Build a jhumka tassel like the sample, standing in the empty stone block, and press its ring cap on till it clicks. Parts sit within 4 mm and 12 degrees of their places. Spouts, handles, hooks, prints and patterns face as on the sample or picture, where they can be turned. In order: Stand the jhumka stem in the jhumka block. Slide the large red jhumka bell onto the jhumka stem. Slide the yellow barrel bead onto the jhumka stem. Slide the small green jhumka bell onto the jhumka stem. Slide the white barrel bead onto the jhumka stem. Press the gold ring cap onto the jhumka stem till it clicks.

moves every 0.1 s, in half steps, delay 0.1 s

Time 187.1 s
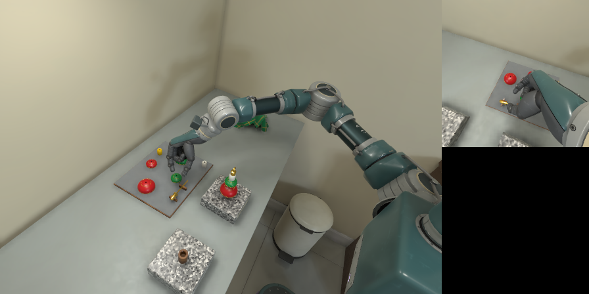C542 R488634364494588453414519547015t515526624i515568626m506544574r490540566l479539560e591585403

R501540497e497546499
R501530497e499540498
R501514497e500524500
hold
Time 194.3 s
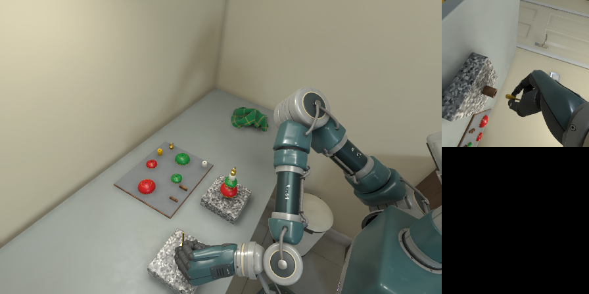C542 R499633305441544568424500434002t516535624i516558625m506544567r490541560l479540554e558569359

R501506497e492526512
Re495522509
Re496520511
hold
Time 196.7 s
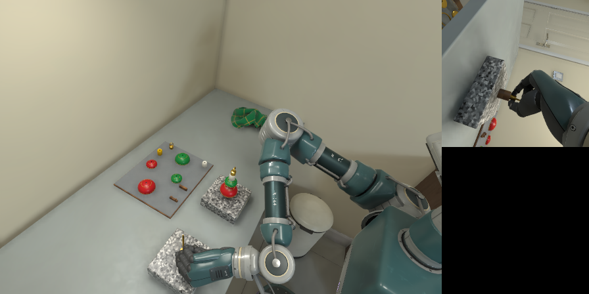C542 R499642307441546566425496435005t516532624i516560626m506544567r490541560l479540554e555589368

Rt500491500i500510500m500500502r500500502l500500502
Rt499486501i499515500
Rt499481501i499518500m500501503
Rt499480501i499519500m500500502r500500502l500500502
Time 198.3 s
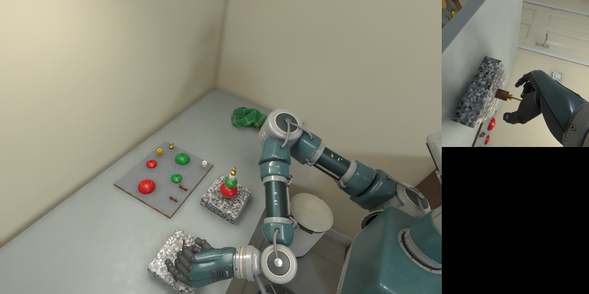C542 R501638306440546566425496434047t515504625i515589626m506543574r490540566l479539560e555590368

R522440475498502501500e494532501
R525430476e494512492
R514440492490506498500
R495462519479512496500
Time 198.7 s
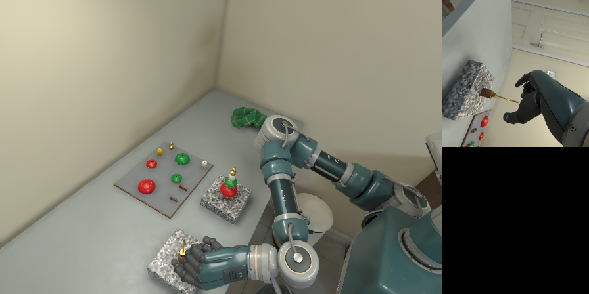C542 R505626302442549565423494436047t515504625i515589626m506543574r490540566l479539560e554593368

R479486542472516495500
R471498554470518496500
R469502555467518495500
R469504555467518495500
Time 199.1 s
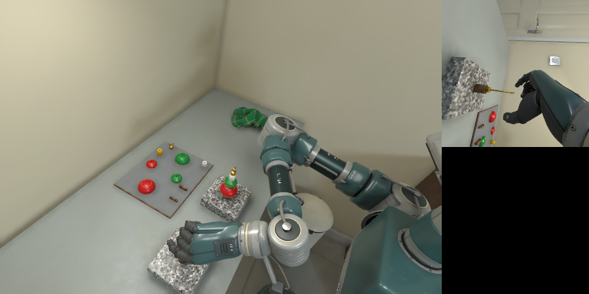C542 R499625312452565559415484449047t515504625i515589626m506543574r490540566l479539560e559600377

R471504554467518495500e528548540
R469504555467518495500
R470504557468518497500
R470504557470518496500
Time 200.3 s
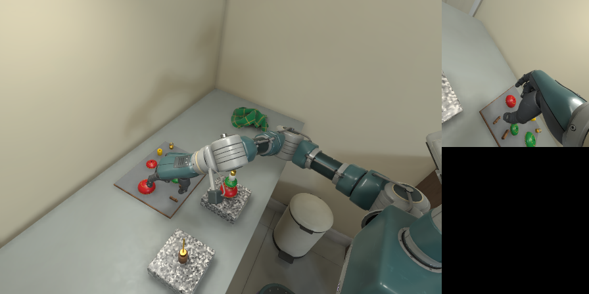C542 R481629347478597511403478503047t515504625i515589626m506543574r490540566l479539560e574618392

R472508556470518496500
R472508556470518496500
R472508556467518495500
R472506556467518495500
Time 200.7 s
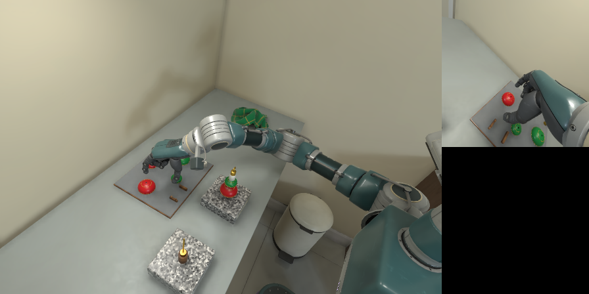C542 R475631359482598490403485520047t515504625i515589626m506543574r490540566l479539560e575621392

R472508556469518494500
R472510556470518496500
R471518550471516498500
R473532538474514496500
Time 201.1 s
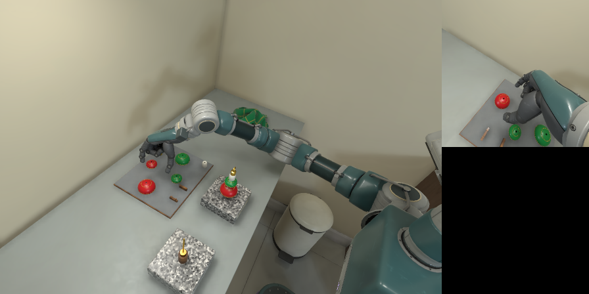C542 R468634371484594469406495535047t515504625i515589626m506543574r490540566l479539560e574623391

R478544520481510497500
R486550502490506498500
R493544490
R497534488
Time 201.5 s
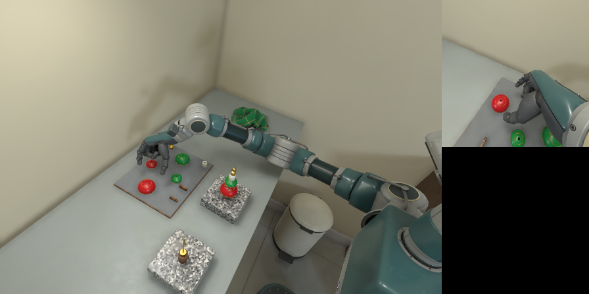C542 R465643372484591461408501540047t515504625i515589626m506543574r490540566l479539560e573628389

R499520492
R499510494
hold
hold
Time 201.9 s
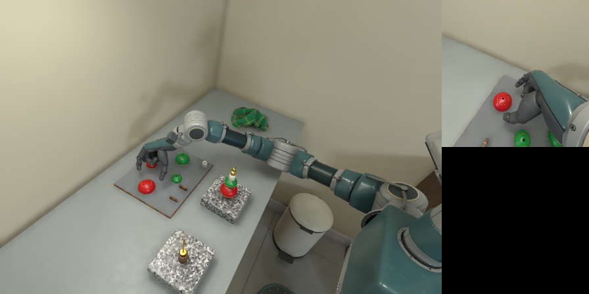C542 R464646372484591462408500540047t515504625i515589626m506543574r490540566l479539560e574630388

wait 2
Re504484509
Re508466518
R501498497e511456521
Re509448520
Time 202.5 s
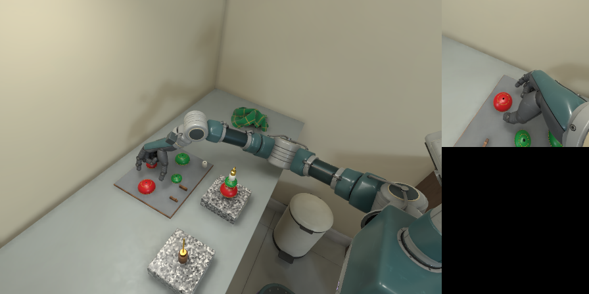C542 R464646372484591462408500540047t515504625i515589626m506543574r490540566l479539560e575624392

Re510448518
Re508450514
R501498497e504452509
Re505450507
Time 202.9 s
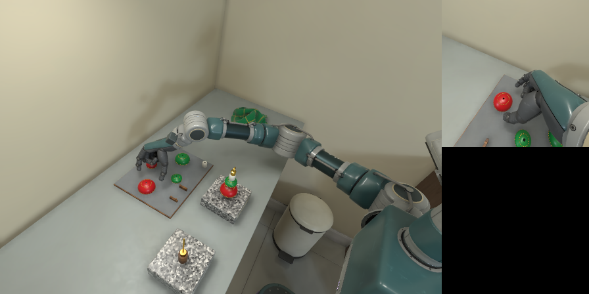C542 R465646372484591462408500540047t515504625i515589626m506543574r490540566l479539560e577613395

Re502448504
R500498496
hold
hold
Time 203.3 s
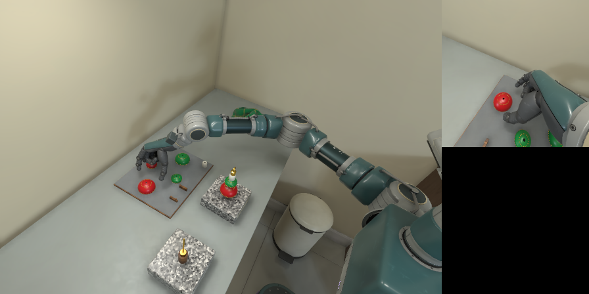C542 R465646372484591462408500540047t515504625i515589626m506543574r490540566l479539560e577606396

R499504492
R496512486
R495522478
R493528475
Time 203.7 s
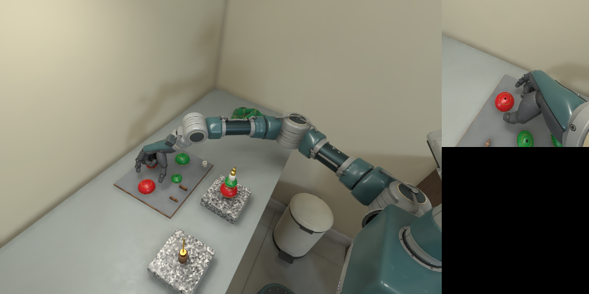C542 R464649369484591462408500540047t515504625i515589626m506543574r490540566l479539560e576607395

R494530476
R495528485
R498522490501500502500
R499516494e495474498
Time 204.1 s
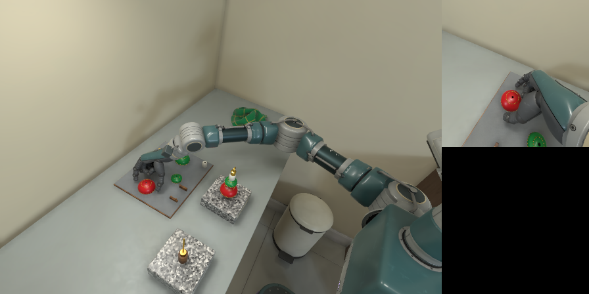C542 R462655366483591462408500540047t515504625i515589626m506543574r490540566l479539560e575610394

hold
Rt500501500
hold
R501500497
Rt500502500i500499500
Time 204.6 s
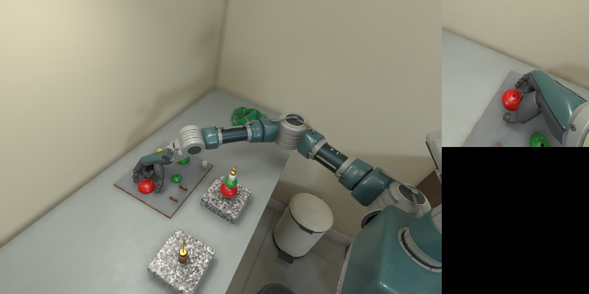C542 R463656366483591462408500540044t515507625i515587626m506543574r490540566l479539560e574606393

Rt500504500i500497500
hold
Rt500504500i500497500
Rt500504500i500497500
Ri500496500
Rt500503500
Rt500504500i500496500
Ri500496500
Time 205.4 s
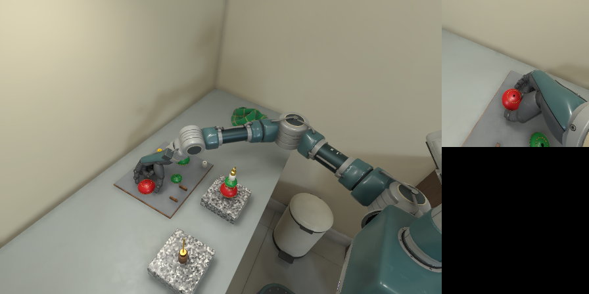C542 R463656366483591462408500540037t516511625i515582626m506543574r490540566l479539560e574606393

Ri500496500
Rt499504500i499495500
Rt500499500i500499500
Rt499504499i500496499m500500499r500500499l500500499
Rt500509499i501492499m500500497r500500497l500500497
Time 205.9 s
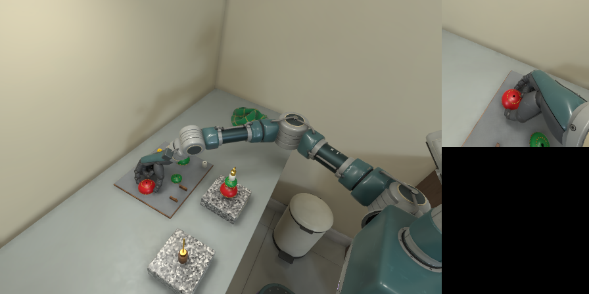C542 R463656366483591462408500540034t516512625i515579626m506543574r490540566l479539560e574606393

R501498497l501500497
R501488497t500510499i501491499m500500497r500500497
R502474495m500500497r500500497l501501497
R505454491m500500497
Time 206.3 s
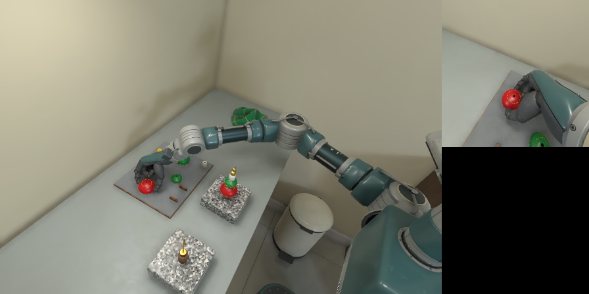C542 R463654366483591462408500540032t515513624i515578625m506543571r491540563l479539557e575605394

R510436487500502500500m500500497r500500497
R518422477500504500500m500500497r499500497l500500498e511456504
R530420463500506500500e516450506
R544428446500508500500m500500497r500501497l500500498e520446506
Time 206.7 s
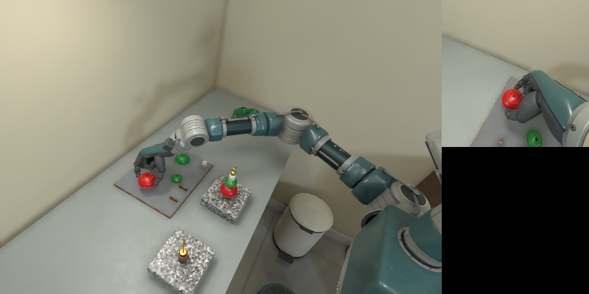C542 R465641363482591462409500542032t515514624i515578625m506543567r490540559l479540554e577596395

R554438433500512500500
R561448425500514500500
R564452422500514500500t501509499m500501498r499501499l500501499
R566456421499514498500e510454493
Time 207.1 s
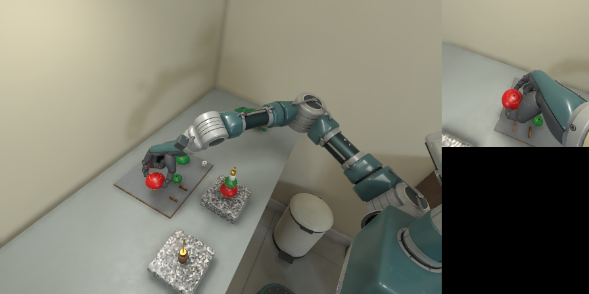C542 R477628349478591464413499550032t515514624i515578625m506544565r491541557l479540552e582586396

R566456421499514498500e505450487
R565456419499514498500m500501499r500501499l500501499e500450480
R565458419499514498500
R562466423499514498500
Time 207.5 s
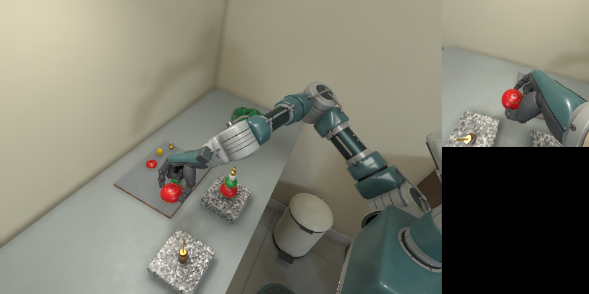C542 R491619333475591466419500559033t515514624i515578625m506545563r490542556l478541551e583575392

R559476426500512500500
R551496436500508500500e486470473
R539512450
R527518466499502498500
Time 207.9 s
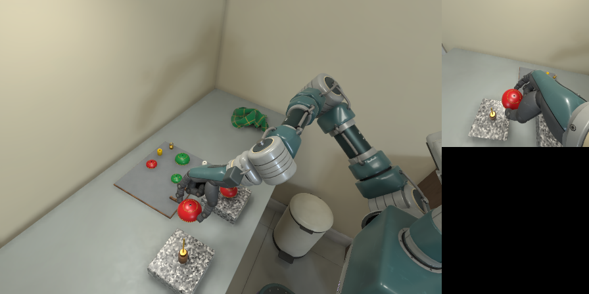C542 R503616319472591468424499565033t515514624i515578625m506545563r490542556l478542551e580568387

R516516478
R508508488
R504504494
hold
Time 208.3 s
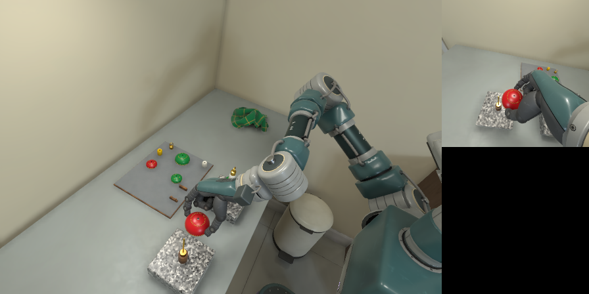C542 R506618315472591468425500566033t515514624i515578625m506545563r490542556l478542551e579569386

hold
hold
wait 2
R493502488
R484504479502500499500
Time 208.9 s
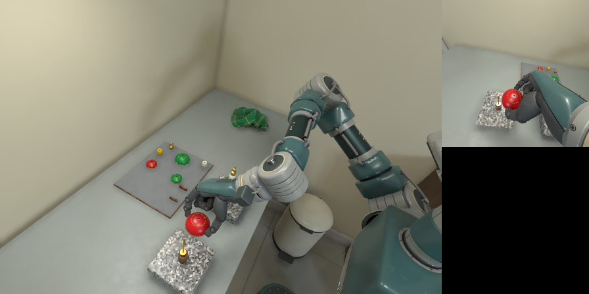C542 R505618315472591468425500566033t515514624i515578625m506545563r490542556l478542551e578569385

R476506471
R473508468
R475514472
R482518479e480504480
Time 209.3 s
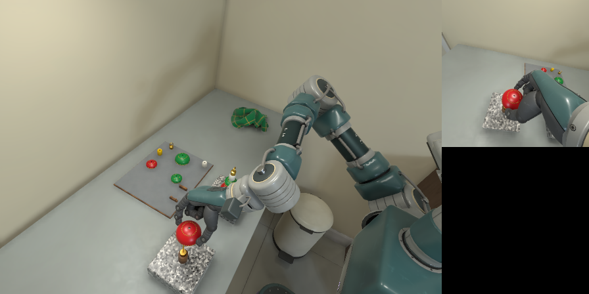C542 R500621309473591469425500566033t515514624i515578625m506545563r490542556l478542551e572570380

R491520489500500500500
R499522494
R501520497
R501518497
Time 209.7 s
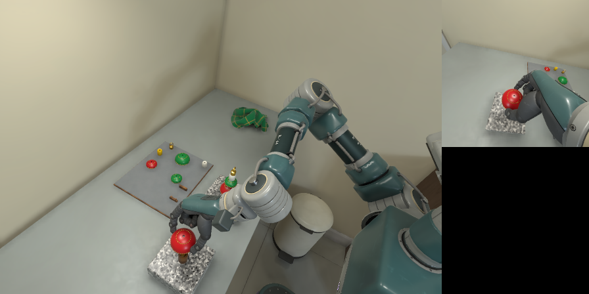C542 R499625308473591469425500566033t515514624i515578625m506545563r490542556l478542551e570571379

R501514497
R501510497
hold
R502502499
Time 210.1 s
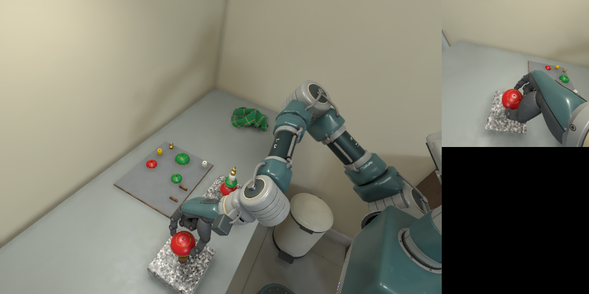C542 R499627308473591469425500566033t515514624i515578625m506545563r490542556l478542551e569572379

hold
hold
hold
R501508497
R501516497
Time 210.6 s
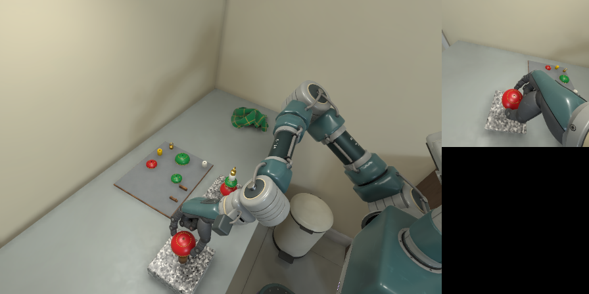C542 R499628308473591469425500566033t515514624i515578625m506545563r490542556l478542551e569573379

R501528497
R499538498
R501544497e488520498
R501544497e490516498
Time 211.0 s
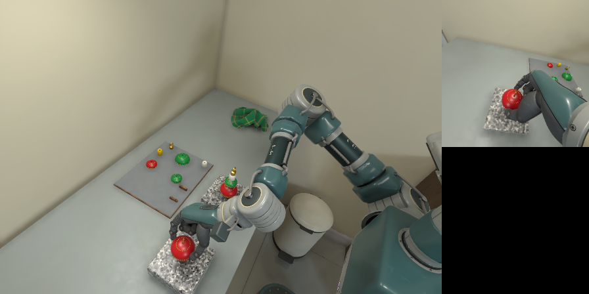C542 R499636308473591469425500566033t515514624i515578625m506545563r490542556l478542551e567576379

R501536497
R501528497
R501522497
R501516497
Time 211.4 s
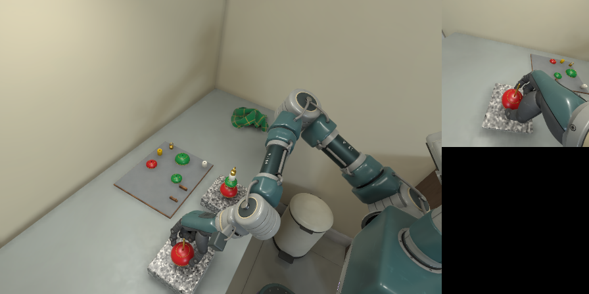C542 R499642308473591469425500566033t515514624i515578625m506545563r490542556l478542551e565579379

hold
hold
hold
Rt500505500i500495500
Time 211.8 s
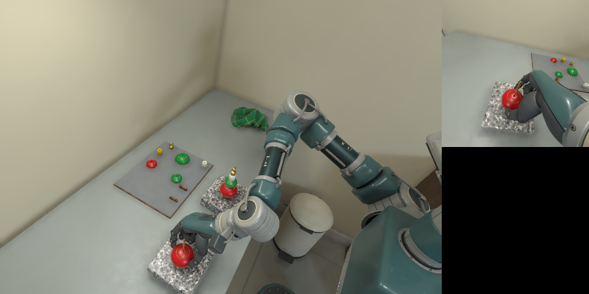C542 R499643308473591469425500566034t515513624i515578626m506545563r490542556l478542551e565580379

Rt500499500i500499500
Ri500501500
Rt500498500i500502500
Rt500498500i500503500
Rt500497500i500503500
Rt500493500i500508500m500499504r500500503l500499503
Rt500494500m500498507r500499504
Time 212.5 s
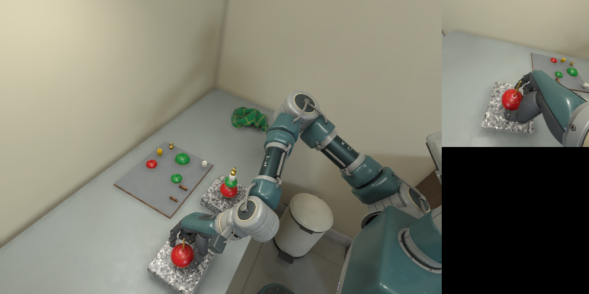C542 R499643308473591469425500566041t515509624i515583626m506545563r490542557l478541551e565580379

Rt500496500m500499508r500497504l501498506
Ri500502500m500499507r500498505
Rm500500505r500500504l500500503
Rr500500504l500500502
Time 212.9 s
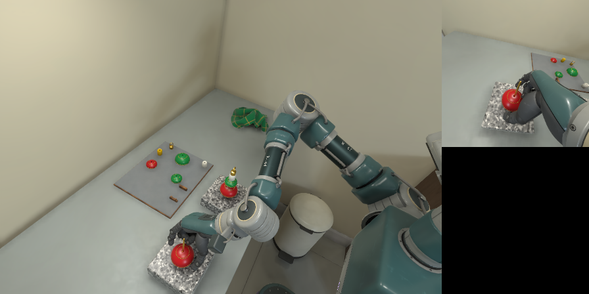C542 R499643308473591469425500566046t515505624i515588626m506543572r490540563l479540557e565580379

Rr500500502l500500502
Rm500500501r500500502
R503498503r500500502
R508492509l501500501
R517484519
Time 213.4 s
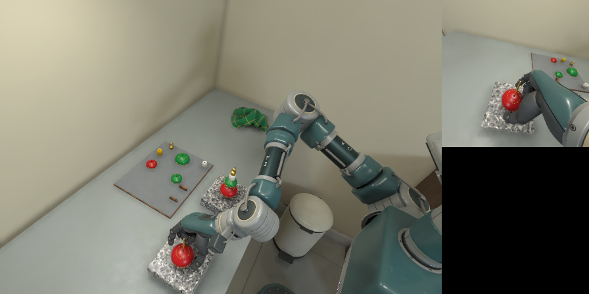C542 R499643308473591469425500566046t515505624i515589626m506543574r490540566l478540559e566580380

R528476529
R534468544500502500500
R537466554500504500500e559478544
R521474567500510500500
